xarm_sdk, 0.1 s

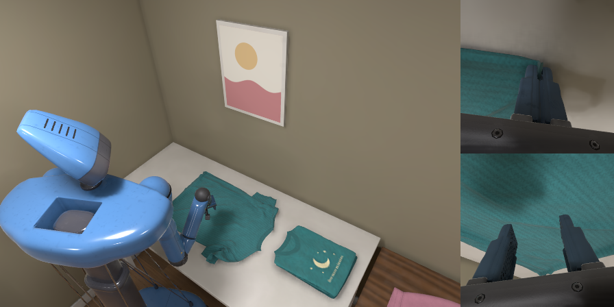R 407 -296 931, 37 7 -93, -47 87 -13, 50. L 405 37 824, 16 -7 -98, 43 90 0, 4. Base. Camera -681 -751 2286, 74 20 -64, 20 -98 -8
right.set_servo_cartesian([407.5, -295.9, 930.9, -172.1, 20.8, -148.8])
right.set_gripper_position(453)
left.set_servo_cartesian([404.6, 36.5, 824.2, 179.9, 10.1, 154.3])
left.set_gripper_position(37)
base.move(0.0, 0.0, 0.0)

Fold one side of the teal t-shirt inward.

right.set_servo_cartesian([407.9, -295.7, 930.8, -172.1, 20.8, -148.8])
left.set_servo_cartesian([410.9, 45.3, 823.9, 179.9, 10.0, 155.8])
left.set_gripper_position(0)
base.move(-5.2, 0.8, -1.1)
